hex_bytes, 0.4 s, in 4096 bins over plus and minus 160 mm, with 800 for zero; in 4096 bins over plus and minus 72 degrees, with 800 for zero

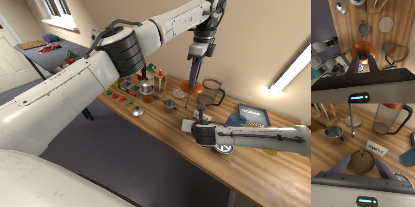R 196 495 359, 16 71 68, 97 0 -23, 96. L 165 284 425, 3 100 -2, 53 0 85, 29. Base. Camera 531, 0 70 71, 100 0 0

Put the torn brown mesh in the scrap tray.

9E58A268C7DE80082257F800800800800800800E25800800800
